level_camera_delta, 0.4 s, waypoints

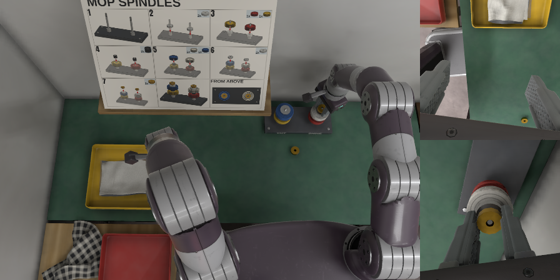R 370 1169 512, 0 100 0, -45 0 89, 28. L -100 978 245, 0 100 -1, 19 1 98, 93. Base. Camera 1287, 0 95 32, 100 1 0

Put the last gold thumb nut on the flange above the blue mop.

R500500500500499500511 L500500500 B500500500
